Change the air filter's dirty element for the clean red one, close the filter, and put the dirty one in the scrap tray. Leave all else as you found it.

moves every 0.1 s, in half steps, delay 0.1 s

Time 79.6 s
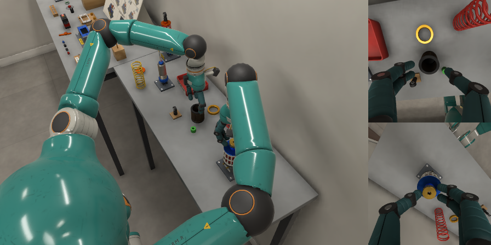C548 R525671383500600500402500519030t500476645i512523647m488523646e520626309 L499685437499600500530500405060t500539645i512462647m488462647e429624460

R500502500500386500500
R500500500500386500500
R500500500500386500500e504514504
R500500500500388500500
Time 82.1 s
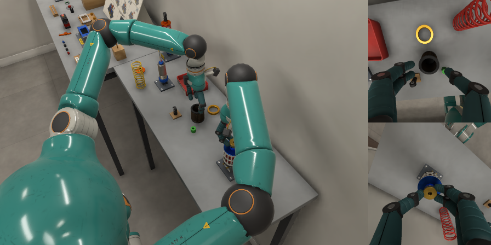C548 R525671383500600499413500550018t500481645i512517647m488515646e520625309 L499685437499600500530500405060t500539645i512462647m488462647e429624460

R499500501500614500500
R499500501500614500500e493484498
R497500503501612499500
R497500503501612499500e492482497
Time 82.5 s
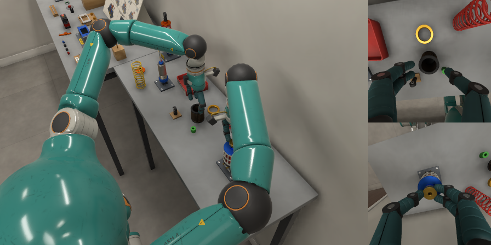C548 R525671382500600499481501598018t500481645i512517646m488515646e518621309 L499685437499600500530500405060t500539645i512462647m488462647e429624460

R498500504501612501500
R498500504501612501500e490482501
R498500504500614500500
R498500504500614500500e487480501
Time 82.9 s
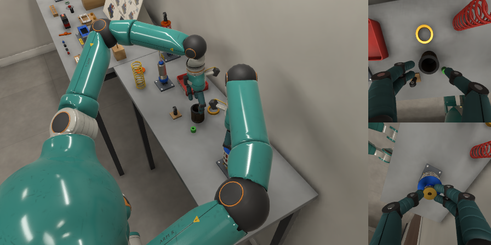C548 R525671382499600499562501579018t500481645i512517646m488515646e516618308 L499685437499600500530500405060t500539645i512462647m488462647e429624460

R498500504501612499500
R500500503501612499500
R501500504500614500500e484478504
R501500504500614500500
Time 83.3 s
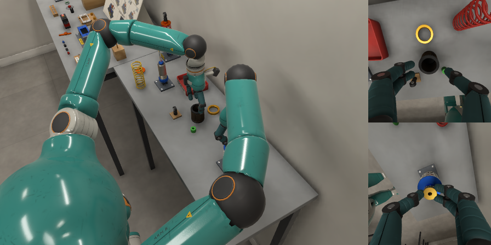C548 R525671382500600500600500505017t500481645i512517646m488515646e514614308 L499685437499600500530500405060t500539645i512462647m488462647e429624460

R501500504500612500500
R500500503500612500500e481480506
R500500503500612500500
R500500503501610499500e480478505
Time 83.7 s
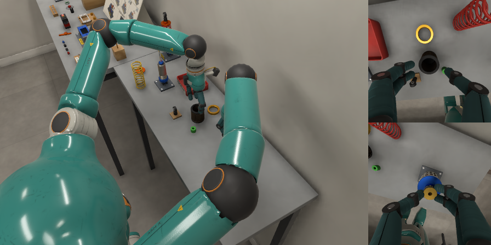C548 R525671382499600499569500428017t500482645i512517646m488515646e511609309 L499685437499600500530500405060t500539645i512462647m488462647e429624460

R501500501500576500500
R501500501500530500500
Rt500510497i500491497m500494498
hold
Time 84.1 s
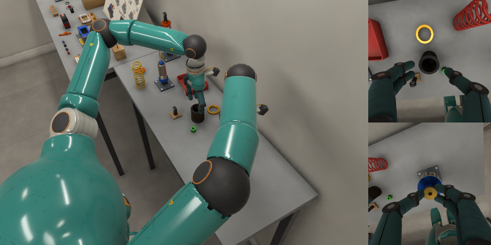C548 R525671383499600500521500402017t500482645i512518646m488516646e508606310 L499685437499600500530500405060t500539645i512462647m488462647e429624460

Rt500509497m500494498
Rt500504498i500496499m500498499
R501500501500498500500t500500499i500501500m500501500
R501500501500490500500t500498500i500502500m500502500
R500500500500476500500t500497500i500503500m500503500
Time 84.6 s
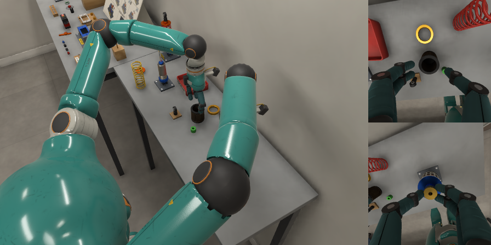C548 R525671383499600500523500403020t500481645i512519647m488517646e508606310 L499685437499600500530500405060t500539645i512462647m488462647e429624460

R500500500500444500500t500497500m500503500
R500500500500408500500i500502500
R501500499500390500500
R501500499500386500500
